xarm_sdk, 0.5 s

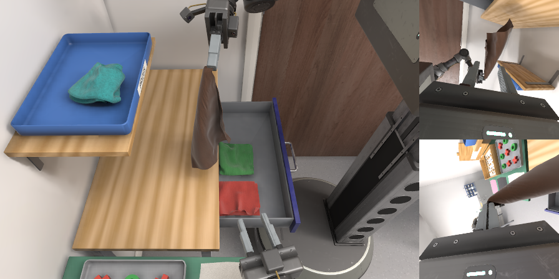R 491 16 1183, 13 90 -41, -5 -40 -91, 2. L 402 291 973, 26 -96 -9, 97 26 0, 42. Base. Camera 477 516 1557, 3 -61 -79, -100 -2 -2
right.set_servo_cartesian([491.0, 15.9, 1183.0, -114.0, -0.4, -8.0])
right.set_gripper_position(14)
left.set_servo_cartesian([402.2, 290.9, 973.3, -179.8, 84.9, 105.2])
left.set_gripper_position(324)
base.move(0.0, 0.0, 0.0)

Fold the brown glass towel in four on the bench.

right.set_servo_cartesian([491.0, 15.9, 1183.2, -114.0, -0.3, -8.0])
right.set_gripper_position(35)
left.set_servo_cartesian([402.2, 290.9, 973.5, -179.8, 84.9, 105.2])
base.move(-0.1, 0.0, 0.0)
